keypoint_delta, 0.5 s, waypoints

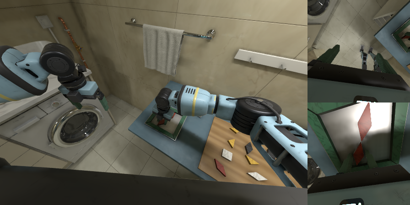R 52 552 334, 1 100 0, 85 -1 -53, 39. L -264 343 279, 0 100 0, 100 0 -6, 110. Base. Camera 1354, 0 75 66, 100 0 0

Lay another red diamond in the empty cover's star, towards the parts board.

R510470490505501497496501505 L500500500 B500500500
